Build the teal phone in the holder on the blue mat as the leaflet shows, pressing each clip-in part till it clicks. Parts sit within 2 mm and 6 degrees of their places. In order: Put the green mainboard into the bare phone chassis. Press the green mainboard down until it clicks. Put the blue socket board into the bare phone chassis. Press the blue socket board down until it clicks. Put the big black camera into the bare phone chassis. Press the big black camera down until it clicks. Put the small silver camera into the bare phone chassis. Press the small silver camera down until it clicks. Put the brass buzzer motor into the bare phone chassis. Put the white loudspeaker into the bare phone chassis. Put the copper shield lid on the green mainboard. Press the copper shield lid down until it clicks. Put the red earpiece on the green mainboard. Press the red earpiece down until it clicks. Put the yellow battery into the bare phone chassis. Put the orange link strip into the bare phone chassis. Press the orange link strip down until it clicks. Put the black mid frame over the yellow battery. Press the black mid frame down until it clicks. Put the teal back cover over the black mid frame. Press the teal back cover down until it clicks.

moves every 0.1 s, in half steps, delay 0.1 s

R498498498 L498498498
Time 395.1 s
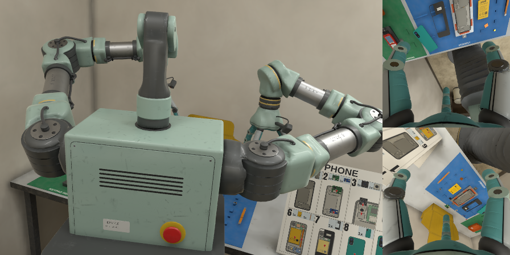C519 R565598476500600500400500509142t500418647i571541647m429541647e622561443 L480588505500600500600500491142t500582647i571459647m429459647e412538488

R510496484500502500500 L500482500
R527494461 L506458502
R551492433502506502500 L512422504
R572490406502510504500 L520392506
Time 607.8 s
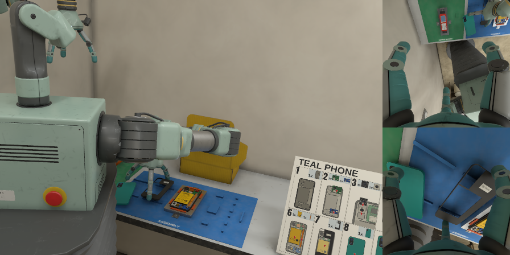C519 R475659528493600502594507466142t500410642i582545640m418545640e539594490 L404543527500600500600500507142t500582647i571459647m429459647e355509483

R540472480
R551480475
R560488472
R568492469
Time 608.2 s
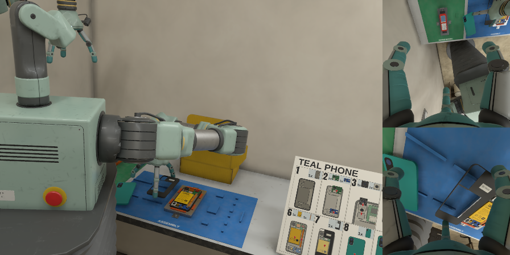C519 R482656525493600502594507466142t500410642i582545640m418545640e545591485 L404543527500600500600500507142t500582647i571459647m429459647e355509483

R574496467
R574498467501500499500
R570498468
R560498472
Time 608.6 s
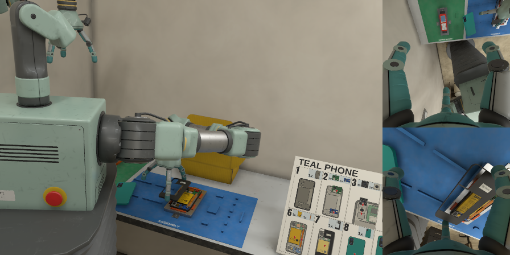C519 R495656520493600502594507466142t500410642i582545640m418545640e552589475 L404543527500600500600500507142t500582647i571459647m429459647e355509483

R551500475
R537506480
R526510486
hold
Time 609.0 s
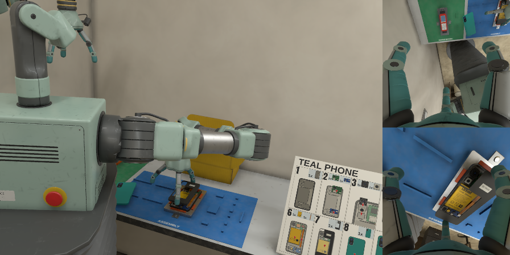C519 R501657517493600502594507466142t500410642i582545640m418545640e556587469 L404543527500600500600500507142t500582647i571459647m429459647e355509483

R504506496
hold
hold
hold
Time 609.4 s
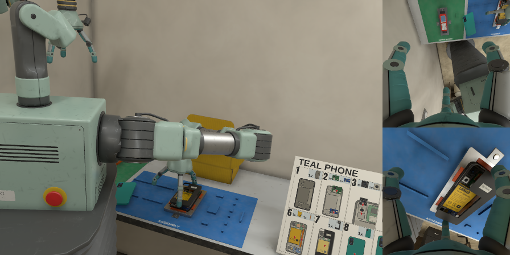C519 R501658517493600502594507466142t500410642i582545640m418545640e557587469 L404543527500600500600500507142t500582647i571459647m429459647e355509483

R499498499
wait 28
R497498497
R497502497500500503500
R497504497
R497506497
R499506499
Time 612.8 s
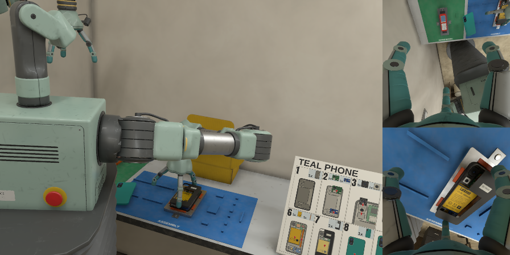C519 R501659517492600502594508466142t500410642i582545640m418545640e557588468 L404543527500600500600500507142t500582647i571459647m429459647e355509483

R499508499
hold
R497504497
hold
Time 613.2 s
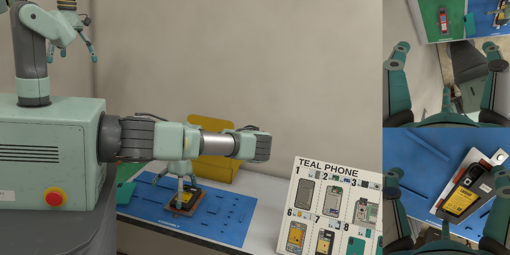C519 R501660517492600502594508466142t500410642i582545640m418545640e557589468 L404543527500600500600500507142t500582647i571459647m429459647e355509483

hold
R499498499
hold
hold
hold
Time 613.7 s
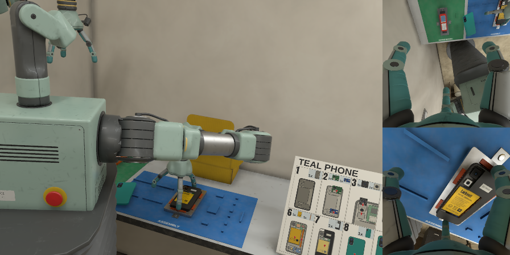C519 R501661517492600502594508466142t500410642i582545640m418545640e557589468 L404543527500600500600500507142t500582647i571459647m429459647e355509483

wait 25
R496496499500502500500
R494496500499504501500
hold
hold
R496498499500502500500
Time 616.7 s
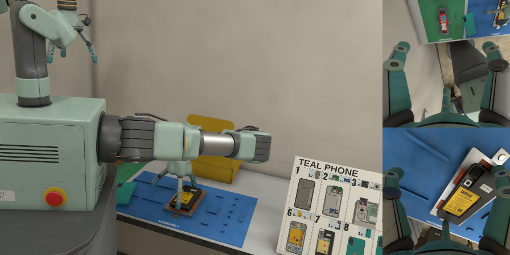C519 R501661517491600502593509464142t500410642i582545640m418546640e556589469 L405543527500600500600500507142t500582647i571459647m429459647e355509483

hold
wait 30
R496496499
R496494499500500503500
hold
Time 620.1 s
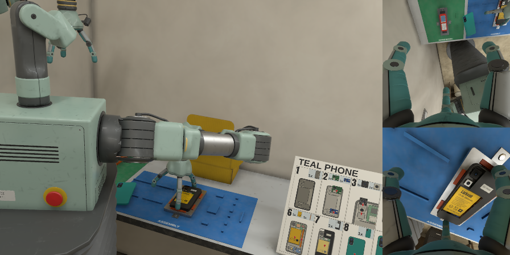C519 R501661517491600502593509464142t500410642i582545640m418546640e556589469 L404543527500600500600500507142t500582647i571459647m429459647e355509483

R496494499
R496496499501500501500
hold
hold
hold
